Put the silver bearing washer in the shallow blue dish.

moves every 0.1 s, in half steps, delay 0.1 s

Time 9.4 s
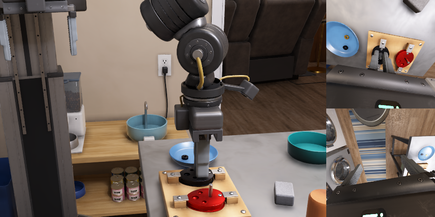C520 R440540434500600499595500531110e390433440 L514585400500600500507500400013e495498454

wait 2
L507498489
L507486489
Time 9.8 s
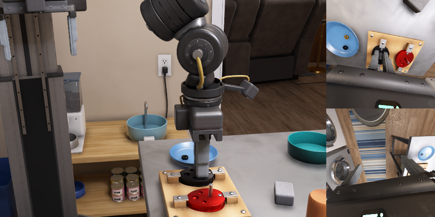C520 R440540434500600499595500531110e390433440 L514585400500600500507500400013e495498455

L507474489
L507472493
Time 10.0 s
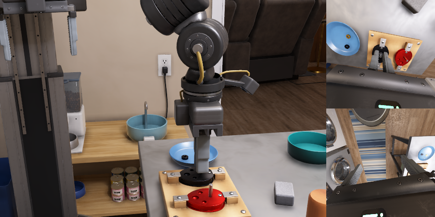C520 R440540434500600499595500531110e390433440 L514582400500600500507500400013e496496455

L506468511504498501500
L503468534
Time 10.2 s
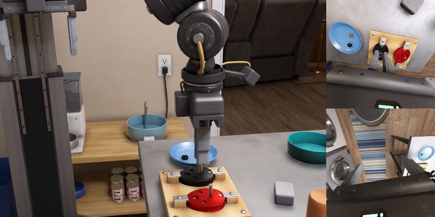C520 R440540434500600499595500531110e390433440 L514579401500600500508500400013e497493455

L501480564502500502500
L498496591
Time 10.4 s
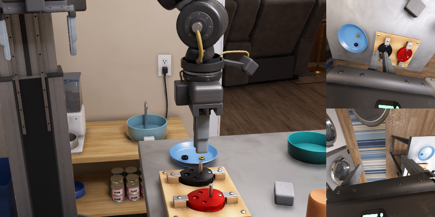C520 R440540434500600500595500531110e390433440 L514575406500600501508501400013e505488458

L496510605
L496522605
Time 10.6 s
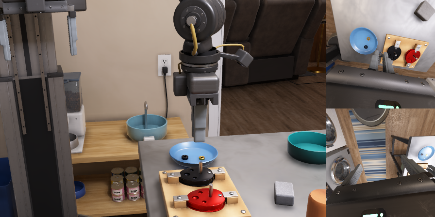C520 R440540434500600499595500531110e390433440 L514575416500600501508501400013e517483465

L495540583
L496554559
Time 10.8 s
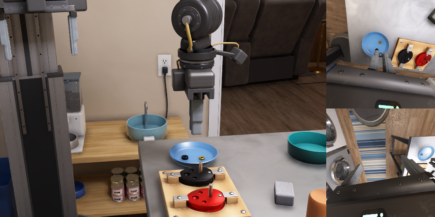C520 R440540434500600499595500531110e390433440 L514577427500600500507500400013e527483474

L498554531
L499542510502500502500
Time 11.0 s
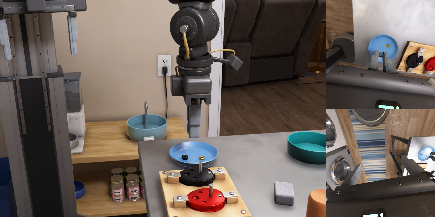C520 R440540434500600499595500531110e390433440 L513582432500600501507501400013e531486478

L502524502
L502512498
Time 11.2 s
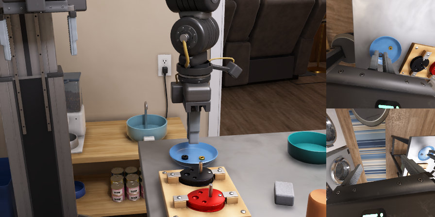C520 R440540434500600499595500531110e390433440 L513586433499600502507502400013e532488478

hold
hold
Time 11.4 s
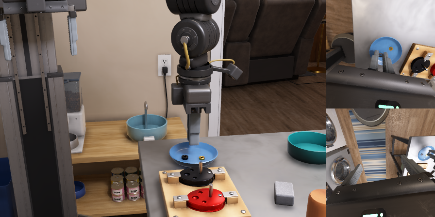C520 R440540434500600499595500531110e390433440 L513586433499600502507502400013e532489478

hold
L501516496498500498500
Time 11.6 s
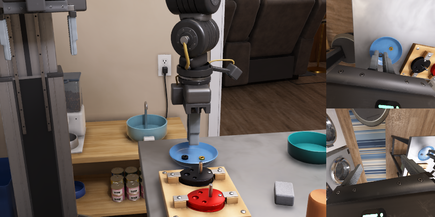C520 R440540434500600499595500531110e390433440 L513586433499600502507502400013e532489478

L499526496
L499530496498500498500
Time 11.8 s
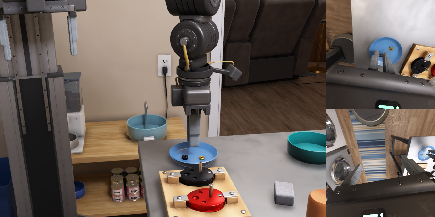C520 R440540434500600499595500531110e390433440 L513587433500600501507501400013e532489478

L501526496
L501520496
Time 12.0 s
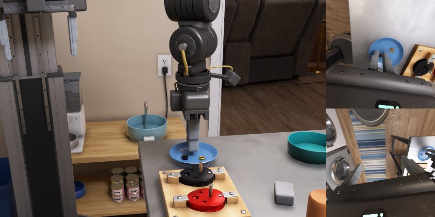C520 R440540434500600499595500531110e390433440 L513590433500600500507500400013e532491478

L501516496e512490513
hold
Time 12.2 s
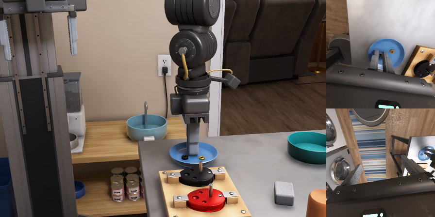C520 R440540434500600499595500531110e390433440 L513591433500600500507500400013e532492478

hold
hold
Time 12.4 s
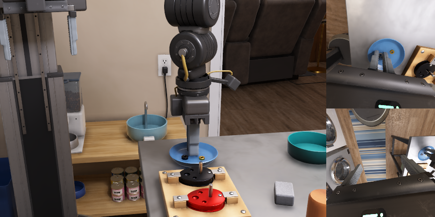C520 R440540434500600499595500531110e390433440 L513592433500600500507500400013e531492478

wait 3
L501506496
hold
hold
L501506496500500500510
L501506496500500500507
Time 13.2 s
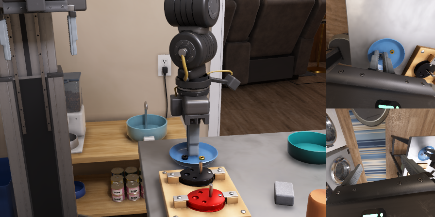C520 R440540434500600499595500531110e390433440 L513592433500600500507500400013e531492478

hold
hold
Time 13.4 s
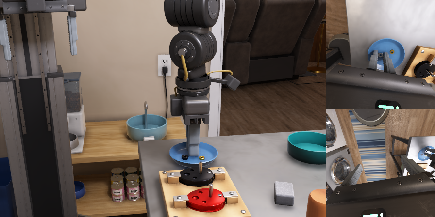C520 R440540434500600499595500531110e390433440 L513592433500600500507500400020e531492478

L501494496
L502476498
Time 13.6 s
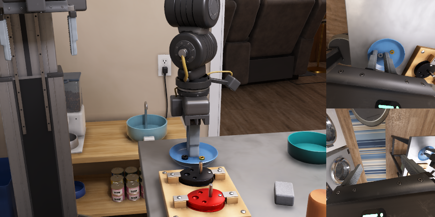C520 R440540434500600499595500531110e390433440 L513592433500600500507500400020e531492478

L499450496502500500530
L493426495
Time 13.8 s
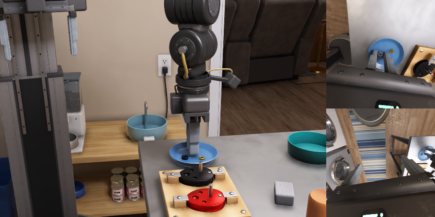C520 R440540434500600499595500531110e390433440 L513590433500600500507500400020e532490478

L485412494
L475412493
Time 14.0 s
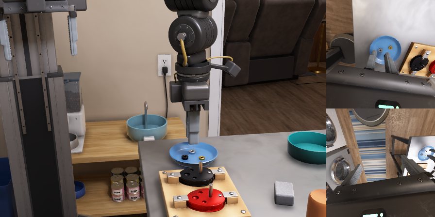C520 R440540434500600499595500531110e390433440 L512582433501600500507500400031e532486479

L473426496
L479446495e510450517
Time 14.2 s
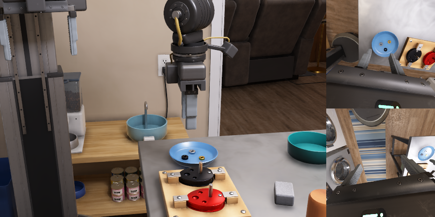C520 R440540434500600499595500531110e390433440 L510573433501600500507500400050e533480479

L487470496e508466513
L495490495e510476515
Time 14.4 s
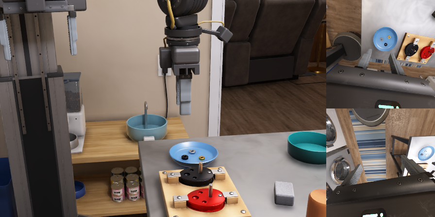C520 R440540434500600499595500531110e390433440 L508566433501600500507500400050e533476479

hold
hold
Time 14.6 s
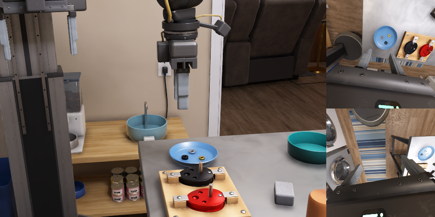C520 R440540434500600499595500531110e390433440 L507564432501600500507500400050e532475479

hold
hold
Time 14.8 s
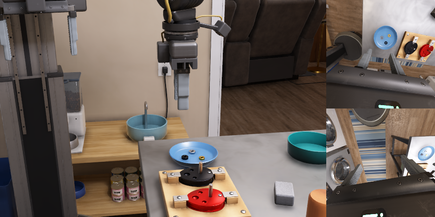C520 R440540434500600499595500531110e390433440 L507565432501600500507500400050e532475479

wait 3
L499502496
hold
hold
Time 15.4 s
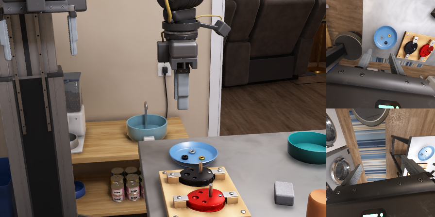C520 R440540434500600499595500531110e390433440 L507564432501600500507500400050e532475479

hold
hold
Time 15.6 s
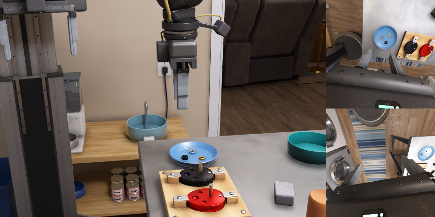C520 R440540434500600499595500531110e390433440 L507564432501600500507500400050e532474479

hold
hold
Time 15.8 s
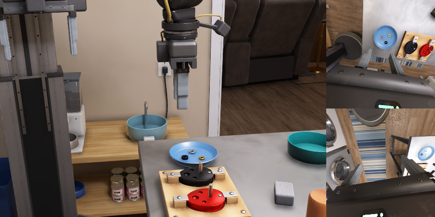C520 R440540434500600499595500531110e390433440 L507564432501600500507500400050e532474479

L501504496
hold
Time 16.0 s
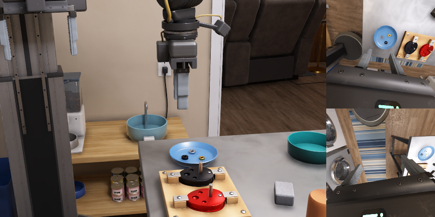C520 R440540434500600499595500531110e390433440 L507564432501600500507500400050e532474479

hold
hold
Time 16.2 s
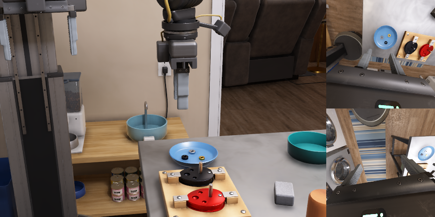C520 R440540434500600499595500531110e390433440 L507564432501600500507500400050e532474479

done
